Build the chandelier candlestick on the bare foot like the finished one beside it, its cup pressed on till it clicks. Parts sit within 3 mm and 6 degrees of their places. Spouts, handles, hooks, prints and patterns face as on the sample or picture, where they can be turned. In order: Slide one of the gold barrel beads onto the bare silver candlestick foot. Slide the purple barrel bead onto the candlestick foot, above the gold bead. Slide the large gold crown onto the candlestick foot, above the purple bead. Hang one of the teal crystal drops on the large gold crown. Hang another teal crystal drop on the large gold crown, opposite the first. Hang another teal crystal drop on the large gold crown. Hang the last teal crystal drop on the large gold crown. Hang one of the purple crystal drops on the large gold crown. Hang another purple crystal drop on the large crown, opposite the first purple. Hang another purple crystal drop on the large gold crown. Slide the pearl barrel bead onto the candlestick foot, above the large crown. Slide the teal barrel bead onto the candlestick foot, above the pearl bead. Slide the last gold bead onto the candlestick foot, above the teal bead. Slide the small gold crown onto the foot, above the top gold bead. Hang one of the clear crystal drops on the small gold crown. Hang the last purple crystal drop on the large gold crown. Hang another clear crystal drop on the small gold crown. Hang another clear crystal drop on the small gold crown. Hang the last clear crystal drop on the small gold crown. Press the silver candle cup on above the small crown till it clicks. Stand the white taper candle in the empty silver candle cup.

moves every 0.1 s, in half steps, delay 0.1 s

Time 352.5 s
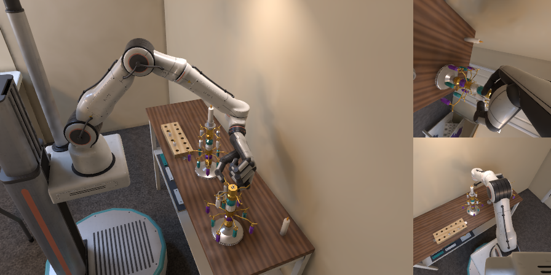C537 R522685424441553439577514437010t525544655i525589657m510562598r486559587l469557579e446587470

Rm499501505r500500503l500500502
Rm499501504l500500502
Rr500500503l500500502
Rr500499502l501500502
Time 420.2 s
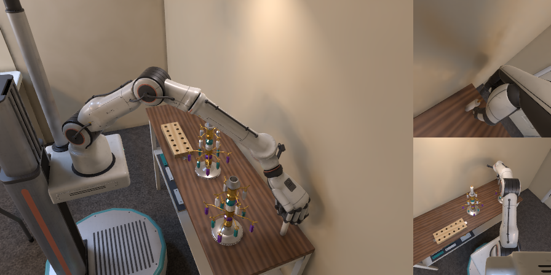C537 R581709410504600497573495431023t521536677i522597678m509561605r486557594l470555584e459602449

R498524500
R496516501
R498508500
hold
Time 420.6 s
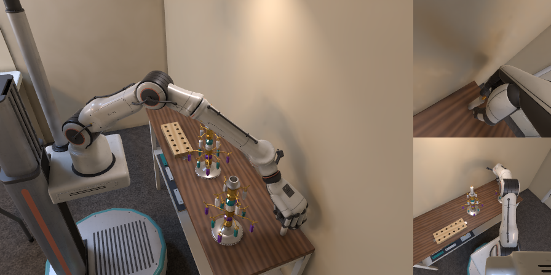C537 R581716410504600497572495431023t521536677i522597678m509561605r486557594l470555584e461605449

hold
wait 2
Rt500503500i500497500
Rt500505500i500494500
Rt500505500
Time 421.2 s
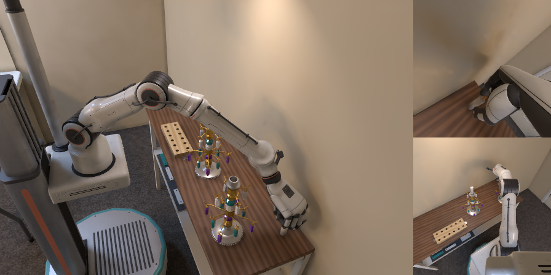C537 R581716410504600497573495431021t521537677i522596678m509561605r486557594l470555584e461605449

Rt500505500i500494500
Rt500504500i501494500
Rt500504500i501494500
Rt500504500i501494500
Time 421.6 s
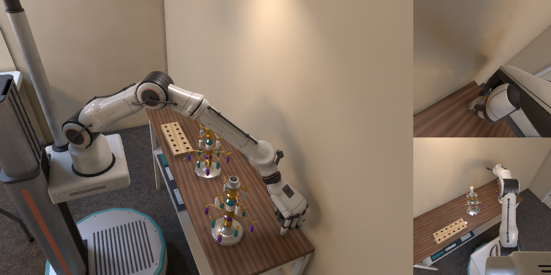C537 R581716410504600497573495431011t522543677i523589679m509561605r486557594l470555584e461605449

Rt499504500i500494500
Rt500505500i500497500
Rt500505499i500494498m500500499r500500499
Rt501510497i501489496m500500496r500500496l500501497
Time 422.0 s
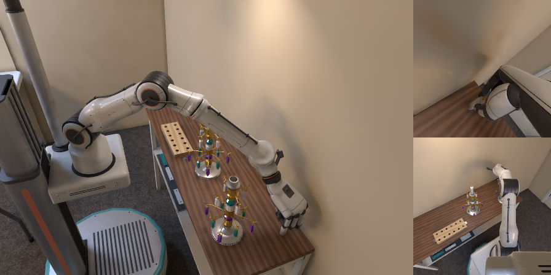C537 R581716410504600497573495431007t521546677i523585679m508562605r486557594l470555584e461605449

Rt502514495i502484494m500499495l501501496
Rt502515495i502486495m500500495r500500496
R498494502t501517495i502485495m500500495r500500496l501501496
R498490502m500500496r500500496
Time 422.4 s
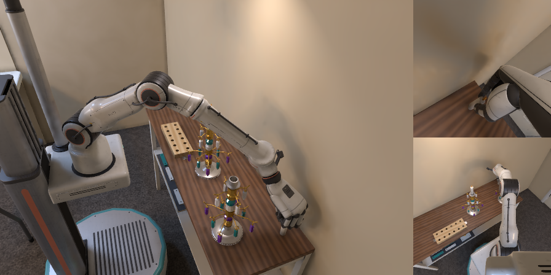C537 R581716410504600497572495431005t522546676i523583678m509562600r486557589l470556580e461605449

R498482500t501516496m500500496r500501496l500501497
R496476501m500500496r500501496l500501497
R496468501
R496462501m500500496r500501496l500501497
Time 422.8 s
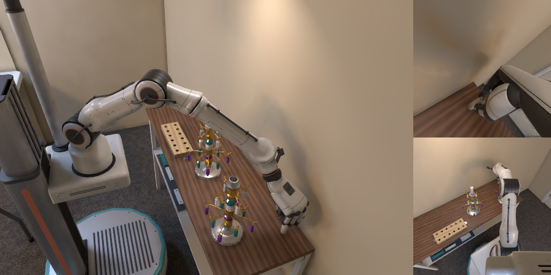C537 R581712410504600497573495431006t521546677i522583678m509562595r486558584l470558576e460604449

R491450498m500500496l500501497
R481438496502500498500
R468428494504500497500m500501497r499502498l500501498
R460416492505500495500
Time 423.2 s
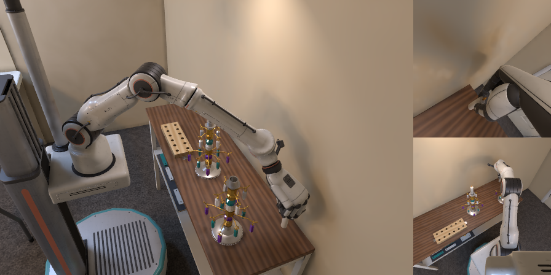C537 R578701409505600498572494431006t521546677i522583678m509562591r486558581l469559573e456598449

R449408490507500494500
R440404486507500494500m500501499r500502499
R434398485507500493500
R428394486509502492500
